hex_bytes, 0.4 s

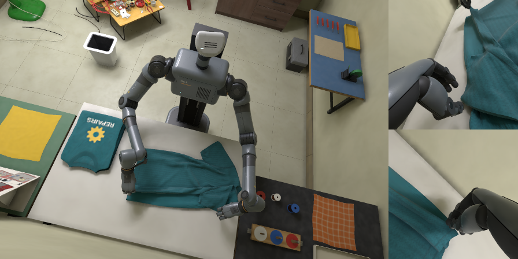R -178 1258 146, 1 98 -18, 2 -19 -98, 0, tips 14 49 122, 24 50 124, 6 54 128, -13 48 121. L 330 1261 42, -7 100 -4, 94 8 33, 31, tips 17 -23 123, 26 -70 125, 6 -71 125, -15 -71 121. Base. Camera 1324, 12 92 38, 99 -13 0

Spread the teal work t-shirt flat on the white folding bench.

800800800800800800FFB8008008008008008008008008008008008008088018D47CA82CA87AC7800800800800800800800800800800800800800800800
